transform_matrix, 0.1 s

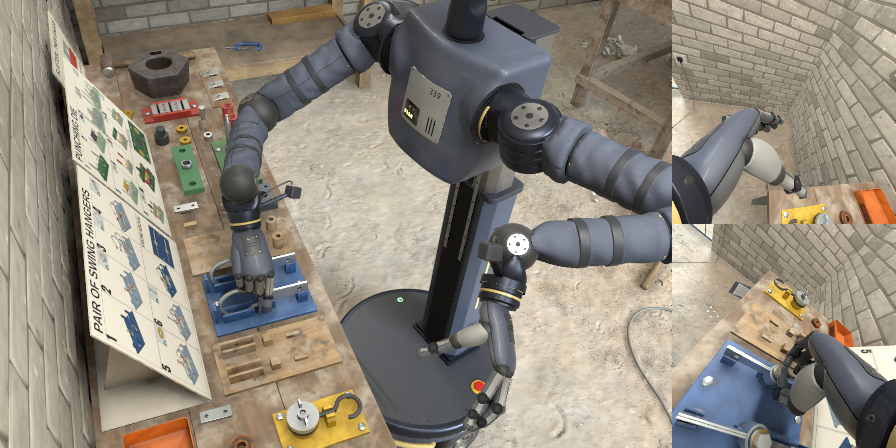R 521 46 59, 0 0 -100, 27 96 0, 4, tips 18 32 106, 18 60 108, 6 44 68, -10 40 61, -21 40 55. L 448 483 247, 78 -13 -61, -4 -99 15, 96, tips 15 12 123, 21 -106 124, 4 -106 125, -13 -107 122, -28 -104 102. Base. Camera 864 797 1025, -41 -60 -69, -84 54 3
right matrix: -0.964 0.267 0.003 0.521 0.267 0.964 -0.003 0.046 -0.004 -0.002 -1.000 0.059; gripper: 0.004; thumb: 0.018 0.032 0.106; index: 0.018 0.060 0.108; middle: 0.006 0.044 0.068; ring: -0.010 0.040 0.061; little: -0.021 0.040 0.055
left matrix: 0.620 -0.045 0.784 0.448 0.094 -0.987 -0.130 0.483 0.779 0.154 -0.607 0.247; gripper: 0.096; thumb: 0.015 0.012 0.123; index: 0.021 -0.106 0.124; middle: 0.004 -0.106 0.125; ring: -0.013 -0.107 0.122; little: -0.028 -0.104 0.102
base: 0.000 0.000 0.000

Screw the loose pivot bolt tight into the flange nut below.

right matrix: -0.824 0.566 0.002 0.522 0.566 0.824 -0.004 0.045 -0.004 -0.003 -1.000 0.059; gripper: 0.000; thumb: 0.020 0.048 0.098; index: 0.022 0.043 0.098; middle: 0.006 0.044 0.066; ring: -0.010 0.040 0.058; little: -0.021 0.040 0.053
left matrix: 0.620 -0.044 0.784 0.448 0.094 -0.987 -0.130 0.483 0.779 0.154 -0.608 0.247
